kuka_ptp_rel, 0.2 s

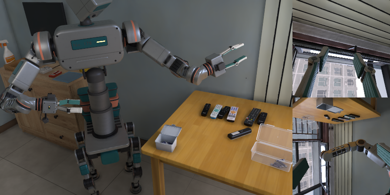R joints 32 40 -29 104 -88 80 -94, 499 -100 294, -3 97 -26, -98 -9 -20, 144. L joints 51 38 -28 72 75 124 120, 594 716 482, -10 96 27, -8 -28 96, 58. Torso joints 325. Camera 1722 -11 923, -87 18 -46, 24 97 -8

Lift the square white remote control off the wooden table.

R: PTP_REL {A1 0.13, A2 0.35, A3 -0.66, A4 -0.19, A5 0.63, A6 -0.61, A7 -0.41}
L: PTP_REL {A1 -0.78, A2 -1.00, A3 1.90, A4 -0.16, A5 -0.66, A6 -1.54, A7 0.76}
SET_torso({t1 -4.9})
